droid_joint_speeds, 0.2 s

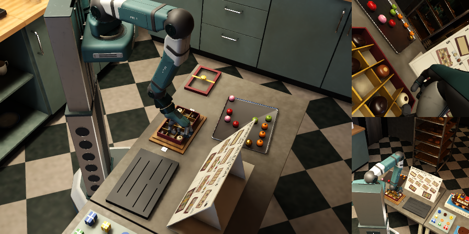R joints 40 75 128 -61 -19, 331 -226 48, -8 -18 -98, 90 -43 0, 18, tips 17 24 107, 17 70 108, 6 43 73. Torso joints 860. Base. Camera 228 -1265 1231, 6 70 -71, 100 -6 2

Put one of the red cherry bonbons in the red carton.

[-0.11, -0.26, 0.15, 0.13, 0.04, 0.81, 0.000, 0.000, 0.000, 0.000, 0.000, 0.000, 0.000, 0.000, 0.000, 0.000, 0.000, 0.000, 0.00]
